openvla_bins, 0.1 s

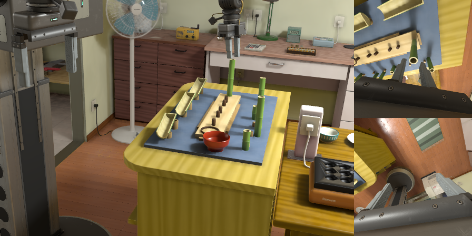R -250 -88 883, -4 92 38, -53 30 -79, 110. L 219 -246 1755, 8 96 27, 72 -24 65, 33. Base. Camera 629, 3 -92 -38

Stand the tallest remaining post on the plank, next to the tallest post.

128 128 128 128 128 128 255 129 125 123 128 130 128 78 128 128 128
